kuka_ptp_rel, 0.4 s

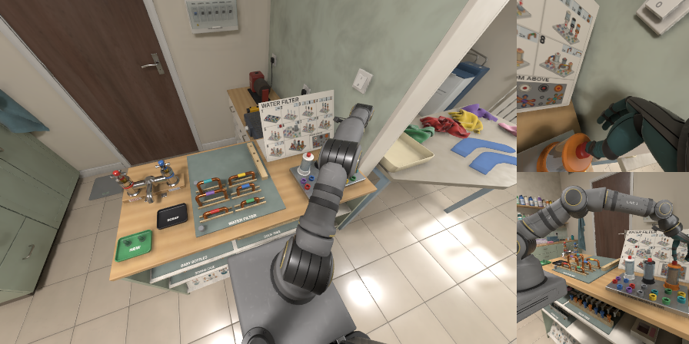R joints 40 52 -18 53 8 40 9, 481 -483 1008, 0 0 -100, 50 -87 0, 31, tips 13 17 105, 18 61 105, 3 61 106. Torso joints 579. Base. Head -19 51. Camera 12 133 1546, 60 -20 -78, -32 -95 0

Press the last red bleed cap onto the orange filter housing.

PTP_REL {A1 0.02, A2 1.28, A3 -0.01, A4 -0.42, A5 -0.06, A6 -0.40, A7 0.18}
GRIP(31.6)
SET_thumb({thumb_x 0.2, thumb_y -0.2, thumb_z -1.0})
